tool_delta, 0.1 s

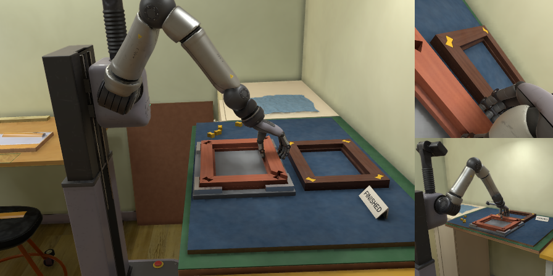R 162 437 952, 0 100 -1, 100 0 4, 30, tips 14 19 106, 18 61 106, 3 61 106, -10 69 103. Base. Camera 493, -2 37 93, 100 4 0

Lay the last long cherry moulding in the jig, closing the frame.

R500500508500500500485t500517496i500491498m500491497r500500500 B500500500
